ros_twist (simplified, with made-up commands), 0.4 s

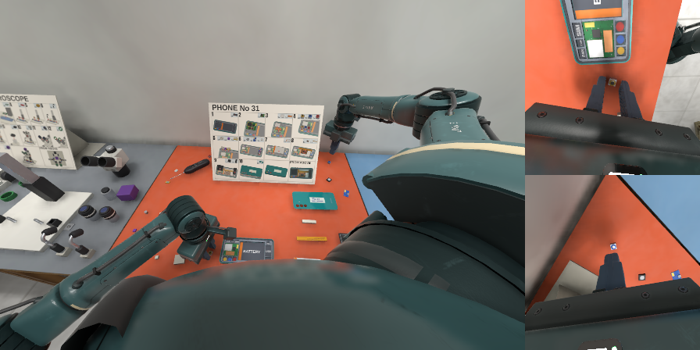R 417 -634 70, -1 -1 -100, -97 -24 1, 0. L 343 -23 24, -1 -1 -100, -60 80 0, 23. Base. Head -34 47. Camera 95 -45 557, 56 -39 -73, -56 -83 0

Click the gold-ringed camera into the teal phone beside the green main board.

right_twist: {linear: {x: 0.000, y: 0.000, z: 0.000}, angular: {x: 0.00, y: 0.00, z: 0.00}}
right_gripper: {position: 0.000}
left_twist: {linear: {x: 0.001, y: 0.000, z: -0.015}, angular: {x: 0.00, y: 0.00, z: -0.02}}
left_gripper: {position: 0.023}
cmd_vel: {linear: {x: 0.000, y: 0.000}, angular: {z: 0.000}}
head: {pan: 0.00, tilt: 0.00}
